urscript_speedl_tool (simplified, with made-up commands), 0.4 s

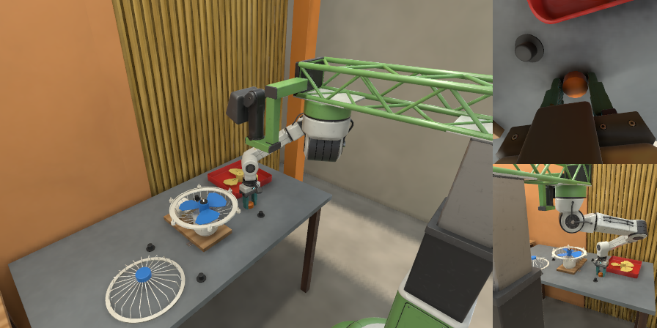R 10 858 1156, 0 100 0, 78 0 63, 42. Base. Camera 873, 0 48 88, 100 1 0

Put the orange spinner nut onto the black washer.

speedl(in_tool([0.001, 0.000, 0.000, 0.00, 0.00, 0.00]), a=5)
rq_move(185)
set_base([0.000, 0.000, 0.000])
